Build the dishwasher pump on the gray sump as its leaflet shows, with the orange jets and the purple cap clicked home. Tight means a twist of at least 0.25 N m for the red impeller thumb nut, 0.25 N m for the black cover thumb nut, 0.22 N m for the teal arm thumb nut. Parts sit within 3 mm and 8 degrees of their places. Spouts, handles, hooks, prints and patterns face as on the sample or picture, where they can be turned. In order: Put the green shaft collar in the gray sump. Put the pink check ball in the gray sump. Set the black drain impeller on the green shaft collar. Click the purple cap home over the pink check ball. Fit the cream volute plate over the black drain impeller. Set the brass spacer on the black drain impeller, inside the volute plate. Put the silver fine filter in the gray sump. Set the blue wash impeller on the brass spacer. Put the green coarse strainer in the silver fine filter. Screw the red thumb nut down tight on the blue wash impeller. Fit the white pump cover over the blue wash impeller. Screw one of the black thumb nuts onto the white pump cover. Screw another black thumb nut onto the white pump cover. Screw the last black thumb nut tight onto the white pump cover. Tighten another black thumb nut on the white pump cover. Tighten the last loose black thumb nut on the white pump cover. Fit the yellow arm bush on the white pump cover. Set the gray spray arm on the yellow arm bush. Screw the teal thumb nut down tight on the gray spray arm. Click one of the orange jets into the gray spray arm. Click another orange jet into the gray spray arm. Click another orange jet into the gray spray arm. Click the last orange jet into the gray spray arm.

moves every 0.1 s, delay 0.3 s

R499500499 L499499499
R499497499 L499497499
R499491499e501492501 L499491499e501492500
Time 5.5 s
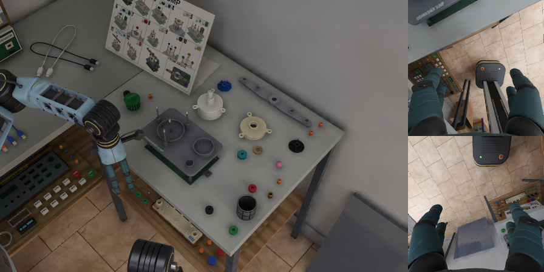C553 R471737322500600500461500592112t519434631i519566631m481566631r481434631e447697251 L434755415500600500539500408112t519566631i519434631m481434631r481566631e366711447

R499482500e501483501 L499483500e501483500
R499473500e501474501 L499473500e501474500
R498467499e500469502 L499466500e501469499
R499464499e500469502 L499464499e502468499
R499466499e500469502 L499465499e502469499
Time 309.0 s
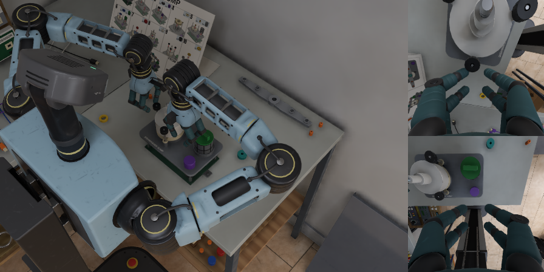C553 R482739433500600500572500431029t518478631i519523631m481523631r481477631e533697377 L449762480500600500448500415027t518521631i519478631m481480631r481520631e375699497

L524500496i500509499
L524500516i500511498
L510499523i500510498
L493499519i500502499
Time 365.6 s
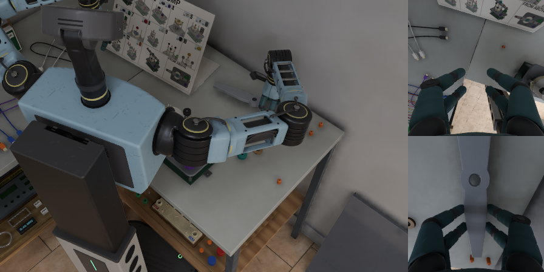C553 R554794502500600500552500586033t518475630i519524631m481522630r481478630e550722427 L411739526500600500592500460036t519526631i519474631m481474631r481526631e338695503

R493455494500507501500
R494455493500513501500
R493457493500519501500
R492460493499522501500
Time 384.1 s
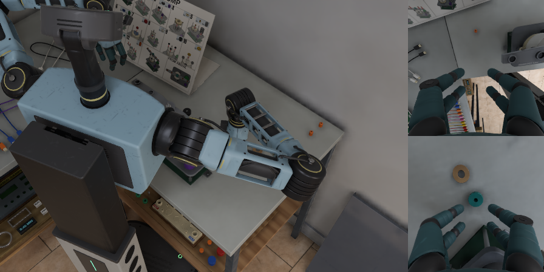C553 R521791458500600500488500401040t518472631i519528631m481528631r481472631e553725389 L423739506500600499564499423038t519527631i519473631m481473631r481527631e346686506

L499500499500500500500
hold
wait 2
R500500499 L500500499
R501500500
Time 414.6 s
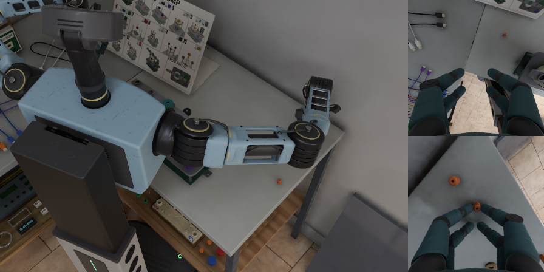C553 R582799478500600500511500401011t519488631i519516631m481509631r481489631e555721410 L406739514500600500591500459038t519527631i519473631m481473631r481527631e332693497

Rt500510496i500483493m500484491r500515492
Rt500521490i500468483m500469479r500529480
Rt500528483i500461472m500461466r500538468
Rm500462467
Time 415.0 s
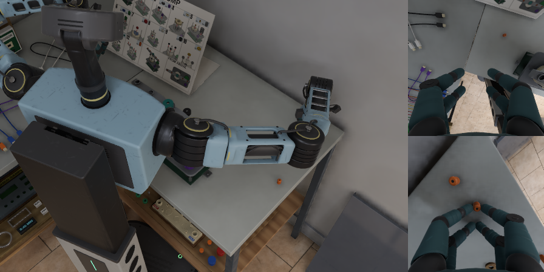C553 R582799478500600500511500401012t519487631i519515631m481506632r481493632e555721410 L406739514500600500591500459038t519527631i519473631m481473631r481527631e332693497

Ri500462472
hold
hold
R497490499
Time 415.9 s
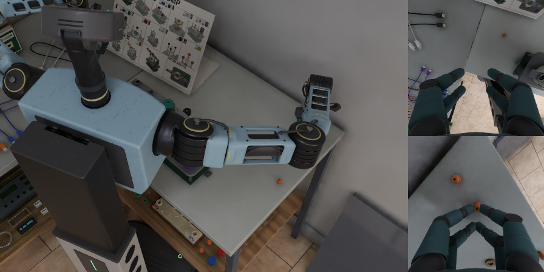C553 R580795478500600500512500401005t519491629i519512630m481504630r481495630e555719408 L406739514500600500591500459038t519527631i519473631m481473631r481527631e332693497

R438466498500491501500
R437466498500490501500
R436467498499490501500
R436467498499491501500
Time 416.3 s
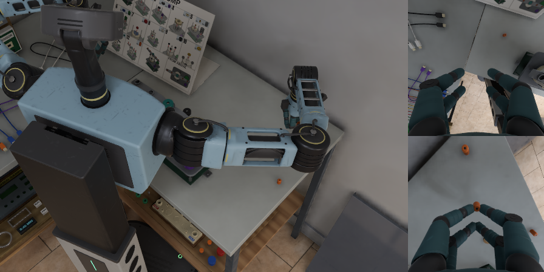C553 R564784478501600501520501402005t519491629i519512630m481504630r481495630e556715402 L406739514500600500591500459038t519527631i519473631m481473631r481527631e332693497

R436467498499491501500
R436467498500491501500
R436466498500490501500
R436466498500490501500e499492524
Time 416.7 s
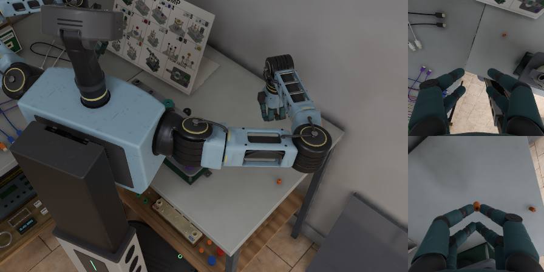C553 R544774478500600500530500405005t519491629i519512630m481504630r481495630e556713402 L406739514500600500591500459038t519527631i519473631m481473631r481527631e332693497

R436467497499490501500e498492529
R436467498499491500500
R436467498499491500500
R436466498500491501500
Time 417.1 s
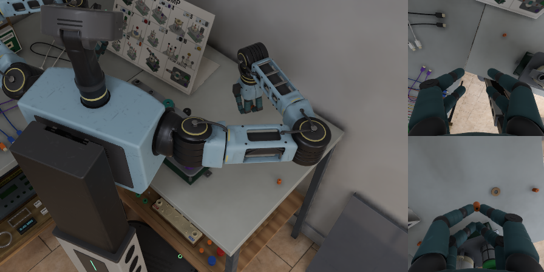C553 R524763478500600501540501408005t519491629i519512630m481504630r481495630e556711408 L406739514500600500591500459038t519527631i519473631m481473631r481527631e332693497

R436466497500490501500
R437466497500490501500
R436467498499490501500
R436468498499490501500
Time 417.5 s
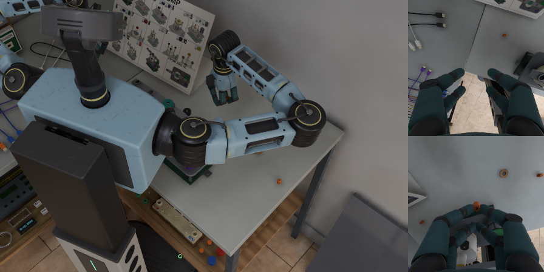C553 R504753478500600501549500413005t519491629i519512630m481504630r481495630e554709421 L406739514500600500591500459038t519527631i519473631m481473631r481527631e332693497

R434473498499490501500
R432479498500490501500e464475551
R430487497500490501500e460473548
R430495497500490500500e455475546
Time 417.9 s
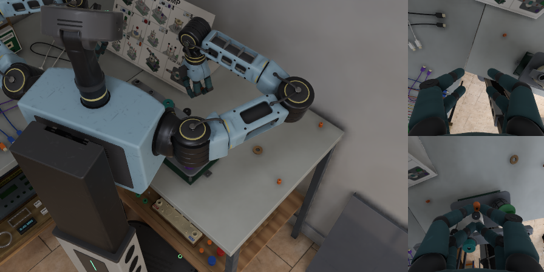C553 R484743477500600500558500419005t519491629i519512630m481504630r481495630e547705438 L406739514500600500591500459038t519527631i519473631m481473631r481527631e332693497

R434503496500490500500t500525485
R441508497500491501500
R453510498500493501500
R466509498
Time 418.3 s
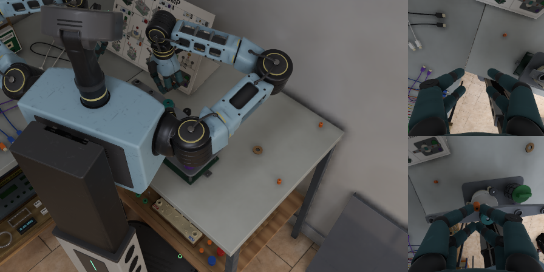C553 R463740477501600500567499425005t519491629i519512630m481504630r481495630e534697453 L406739514500600500591500459038t519527631i519473631m481473631r481527631e332693497

R480506498501497501500
hold
hold
R499500499500500501500
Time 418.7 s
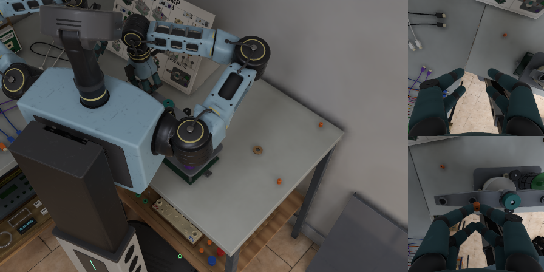C553 R450743477501600500571499430005t519491629i519512630m481504630r481495630e524697460 L406739514500600500591500459038t519527631i519473631m481473631r481527631e332693497

R500500499
hold
R501501499500500500500
R501502499500500499500
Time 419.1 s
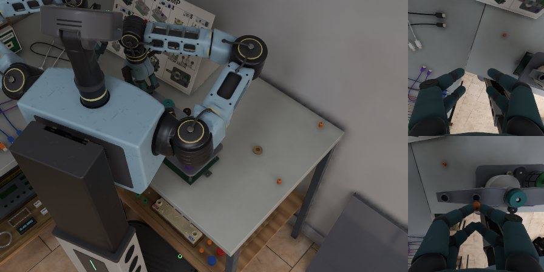C553 R449743477500600500572500430005t519491629i519512630m481504630r481495630e523697461 L406739514500600500591500459038t519527631i519473631m481473631r481527631e332693497

R501503500500500498500
R501504501
R501504501500500498500
R502504501499500498500
R502504501499500497500
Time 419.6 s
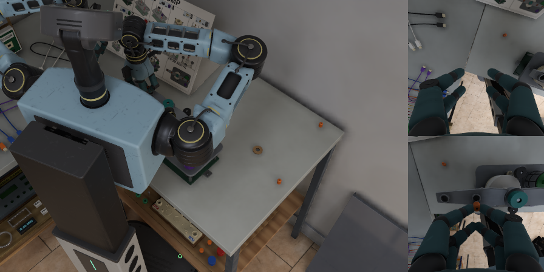C553 R449744477501600500572499430005t519491629i519512630m481504630r481495630e522697461 L406739514500600500591500459038t519527631i519473631m481473631r481527631e332693497

R502504501
R501505501500500498500
R501505501500500498500
R501506500
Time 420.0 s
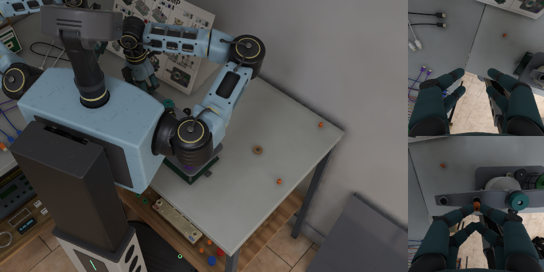C553 R449746478503600499572497430005t519491629i519512630m481504630r481495630e521697462 L406739514500600500591500459038t519527631i519473631m481473631r481527631e332693497

R501506499
R501506499500500499500
R501505499499500499500
R500504499499500498500
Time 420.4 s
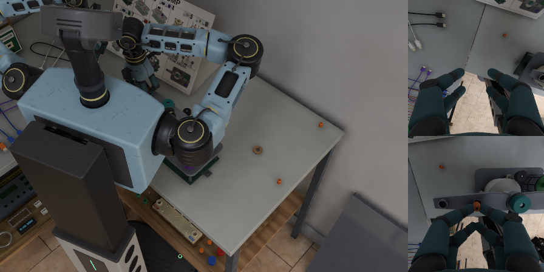C553 R450747479506600498571495430005t519491629i519512630m481504630r481495630e521698462 L406739514500600500591500459038t519527631i519473631m481473631r481527631e332693497

R500503499498500498500
R500504499
R500504499498500498500
R500505499
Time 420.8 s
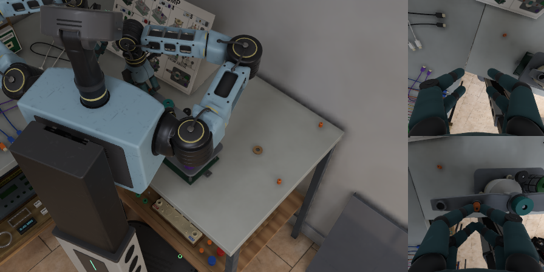C553 R450749479507600498571494430005t519491629i519512630m481504630r481495630e520698462 L406739514500600500591500459038t519527631i519473631m481473631r481527631e332693497

R500507499
R500508499
R500510500
R500511500
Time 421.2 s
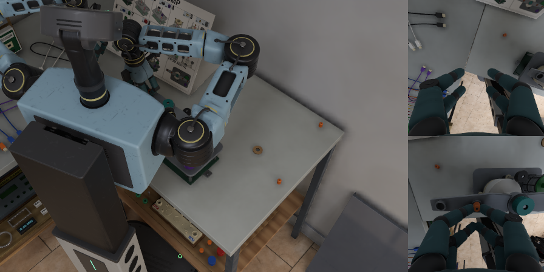C553 R450750479509599496571490430005t519491629i519512630m481504630r481495630e519698463 L406739514500600500591500459038t519527631i519473631m481473631r481527631e332693497

R501499499
hold
hold
hold
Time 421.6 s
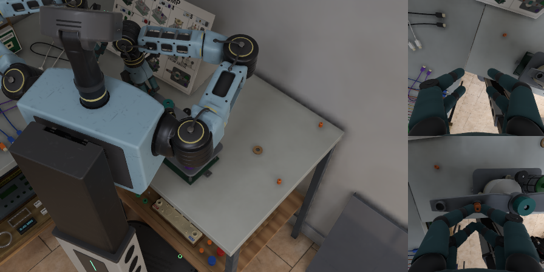C553 R449750479510599496571490430005t519492628i519513630m481504630r481495630e518698464 L406739514500600500591500459038t519527631i519473631m481473631r481527631e332693497

hold
hold
hold
hold
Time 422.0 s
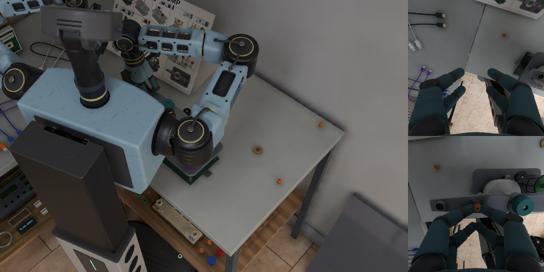C553 R450750479510599495571490430005t519492629i519513630m481504630r481495630e519698463 L406739514500600500591500459038t519527631i519473631m481473631r481527631e332693497

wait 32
R501499498502500502500
R501498498503500504500t500519489i500469482m500469478r500530479
Rt500507497i500489495m500488494r500511494
Rt500499500i500501500m500501500r500499500
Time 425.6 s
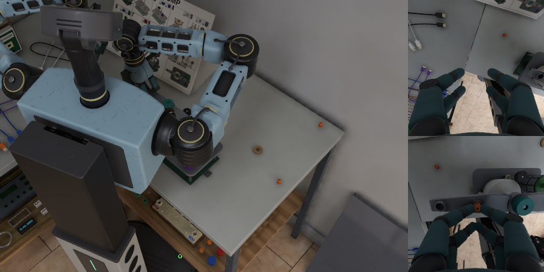C553 R450750479509599496571490430005t519492629i519513630m481504630r481495630e519698463 L406739514500600500591500459038t519527631i519473631m481473631r481527631e332693497

R501499498501500501500t500497500i500503500m500503500r500497500
Rt500496500i500504500m500505500r500496500
Rt500493501i500506500m500511500r500491500
Ri500506500r500491500
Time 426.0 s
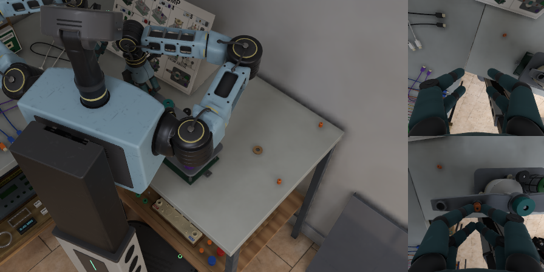C553 R450749479506600498571494430010t519489629i519515630m481506631r481492631e521699462 L406739514500600500591500459038t519527631i519473631m481473631r481527631e332693497

Ri500503501
R500498499t499499501i500498501 L502500499
R501491499m500502500 L507502499500501500500
R503481499500499500500 L515507500500503500500t500496500i500505500m500505500r500496500
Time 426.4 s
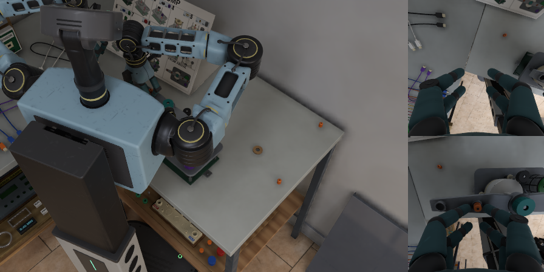C553 R450749479506600498571495430022t519483630i519521630m481516631r481484631e521698462 L406739514500600500591500459038t519527631i519473631m481473631r481527631e332693497

R516475498500496501500 L524521501500505500500
R532473497500492501500 L532537502500507500500t500496500m500505500r500496500
R550480495501489502500 L538550503500508500500t500496500i500504500m500505500r500496500
R562488494501486502500 L542557503501509500500t500496500i500504500m500504500r500496500e540503529
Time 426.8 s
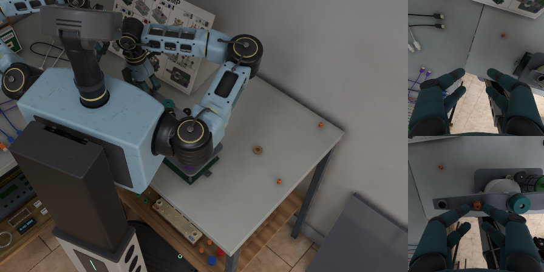C553 R451745479506600498572495431019t518483631i519518631m481518631r481482631e522697461 L409741514500600499590500457032t519524631i519476631m481476631r481525631e335692500

R568494494500484503500 L543560503501509499500t500499500i500502500r500498500e544505528
R569497494500483503500 L543562503501509499500t500493499i500511497m500511497r500489497
R566498494500484502500 L542562503501509499500t500498500i500505499m500505499r500496499
R560499494500486502500 L541561503501510499500t500491497i500514495m500514495r500486495
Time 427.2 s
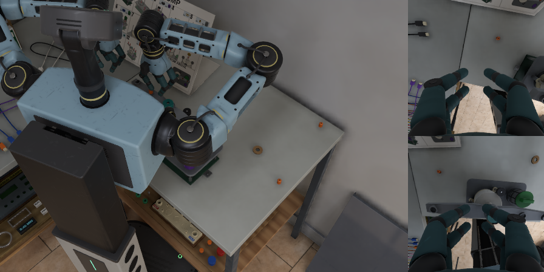C553 R468740478503600500581498441019t518483631i519518631m481518631r481482631e536698450 L422758516499600499586500449024t519520631i519480631m481480631r481521631e347692508

R548499495500489501500 L540558503501509499500t500502501i500496502m500495502r500503502
R535500496499491501500 L537554503500508499500i500494502m500493502r500505502
R520500497 L529544502500507499500
L521532502
